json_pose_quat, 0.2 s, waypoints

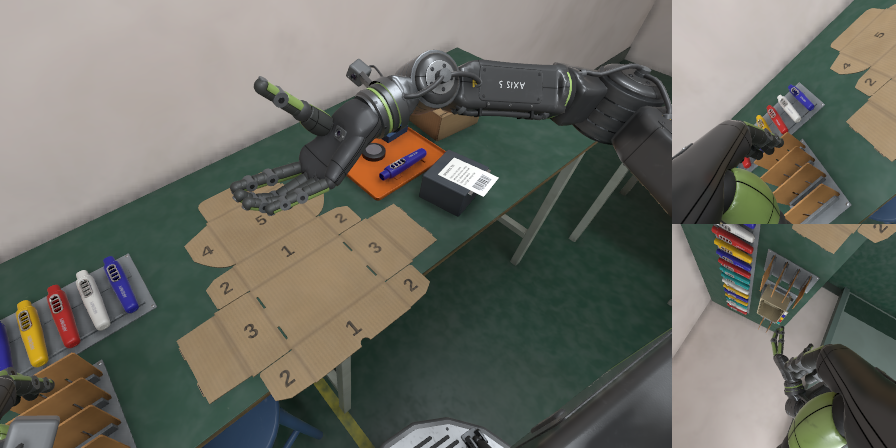R 452 156 1186, 6 88 46, -14 47 -87, 96, tips 15 -12 123, 21 106 124, 4 106 125, -13 107 122, -28 104 102. L 353 474 1001, 0 0 -100, -100 0 0, 96, tips 15 12 123, 21 -106 124, 4 -106 125, -13 -107 122, -28 -104 102. Base. Camera 117 237 1445, 56 -30 -77, -50 -87 -3
{"right": {"position": [0.452, 0.156, 1.186], "rotation": [0.854, -0.514, 0.063, 0.045], "gripper": 0.096, "thumb": [0.015, -0.012, 0.123], "index": [0.021, 0.106, 0.124], "middle": [0.004, 0.106, 0.125], "ring": [-0.013, 0.107, 0.122], "little": [-0.028, 0.104, 0.102]}, "left": {"position": [0.353, 0.474, 1.001], "rotation": [0.001, 0.707, -0.707, 0.000], "gripper": 0.096, "thumb": [0.015, 0.012, 0.123], "index": [0.021, -0.106, 0.124], "middle": [0.004, -0.106, 0.125], "ring": [-0.013, -0.107, 0.122], "little": [-0.028, -0.104, 0.102]}, "base": [0.000, 0.000, 0.000]}

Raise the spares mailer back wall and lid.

{"right": {"position": [0.475, 0.135, 1.217], "rotation": [0.879, -0.382, 0.261, 0.114]}}
